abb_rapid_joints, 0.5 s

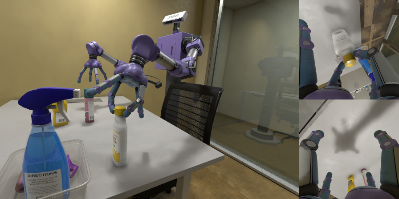R joints 48 -6 70 102 163 17, 705 -203 234, 0 0 -100, -3 100 0, 195, tips 0 -110 179, 109 0 179, 0 109 179, -109 0 179. L joints 47 27 57 44 -95 -53, 789 589 203, 41 18 -89, -41 91 0, 40, tips 0 29 179, 143 0 160, 0 -30 179, -143 0 160. Camera 981 1061 353, -55 -81 -20, -84 55 6
T_ROB_R: MoveAbsJ [48.1,-5.8,69.6,102.1,163.1,16.8], vmax, fine, tool0;
T_ROB_R: g_MoveTo 195.4;
T_ROB_R: Set_thumb [0.0,-109.6,178.9];
T_ROB_R: Set_index [109.4,0.0,179.0];
T_ROB_R: Set_middle [0.0,109.4,179.0];
T_ROB_R: Set_ring [-109.4,0.0,179.0];
T_ROB_L: MoveAbsJ [46.6,27.2,56.7,43.5,-94.9,-52.6], vmax, fine, tool0;
T_ROB_L: g_MoveTo 40.3;
T_ROB_L: Set_thumb [0.0,29.5,178.7];
T_ROB_L: Set_index [143.3,0.0,160.1];
T_ROB_L: Set_middle [-0.2,-30.5,178.6];
T_ROB_L: Set_ring [-143.0,0.0,160.3];

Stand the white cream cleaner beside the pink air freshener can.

T_ROB_L: g_MoveTo 18.6;
T_ROB_L: Set_thumb [0.0,19.8,173.6];
T_ROB_L: Set_index [143.3,0.0,159.1];
T_ROB_L: Set_middle [-0.2,-11.4,171.2];
T_ROB_L: Set_ring [-143.0,0.0,159.3];
